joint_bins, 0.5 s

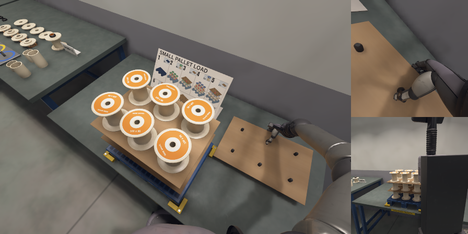R joints 73 57 65 52 -67 -32 16, 523 -429 44, -19 26 -95, 88 -39 -28, 63, tips 12 1 105, 18 81 105, 3 73 105, -11 74 102. Torso joints 833. Base. Camera 123 2 755, 57 4 -82, 7 -100 0

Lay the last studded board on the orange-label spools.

185 165 129 183 81 83 164 154 128 128 128 128 128 128 128 128 128 128 128 128 129 128 128 128
